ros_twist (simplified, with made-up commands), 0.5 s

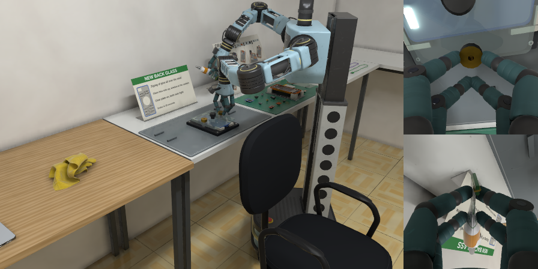R 465 -138 152, 44 16 -88, -40 92 -4, 0, tips 19 -4 129, 19 9 130, -19 13 129, -19 -11 130. L 386 126 52, 0 0 -100, 70 -72 0, 19, tips 19 18 129, 19 -17 131, -19 -3 130, -19 6 131. Base. Camera 301 1733 685, 11 -90 -43, -99 -12 0

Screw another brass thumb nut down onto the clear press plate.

right_twist: {linear: {x: 0.000, y: 0.000, z: 0.000}, angular: {x: 0.00, y: 0.00, z: 0.00}}
right_gripper: {position: 0.000}
right_thumb: {thumb_x: 0.000, thumb_y: 0.000, thumb_z: 0.000}
right_index: {index_x: 0.000, index_y: 0.000, index_z: 0.000}
right_middle: {middle_x: 0.000, middle_y: 0.000, middle_z: 0.000}
right_ring: {ring_x: 0.000, ring_y: 0.000, ring_z: 0.000}
left_twist: {linear: {x: -0.007, y: 0.012, z: 0.000}, angular: {x: -0.01, y: 0.00, z: -0.71}}
left_gripper: {position: 0.004}
left_thumb: {thumb_x: 0.000, thumb_y: 0.000, thumb_z: 0.000}
left_index: {index_x: 0.001, index_y: 0.002, index_z: -0.002}
left_middle: {middle_x: 0.000, middle_y: 0.000, middle_z: 0.000}
left_ring: {ring_x: 0.000, ring_y: 0.000, ring_z: 0.000}
cmd_vel: {linear: {x: 0.000, y: 0.000}, angular: {z: 0.000}}
